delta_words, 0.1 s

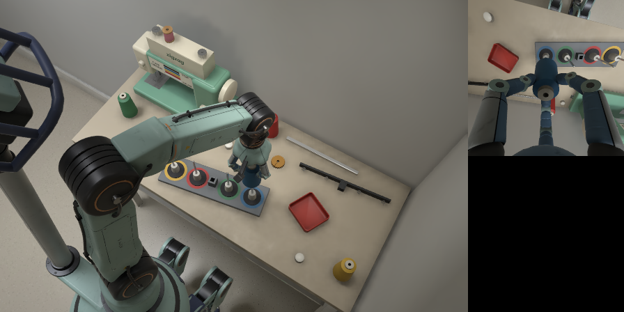R 18 995 475, 0 100 -1, -62 1 78, 35, tips 0 -26 146, 22 13 146, -21 12 146. Base. Camera 1230, -3 89 46, 100 3 0

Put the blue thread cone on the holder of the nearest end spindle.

R right 1 down 12 away 2 close 15t500516493i483486490m516489491 B500500500
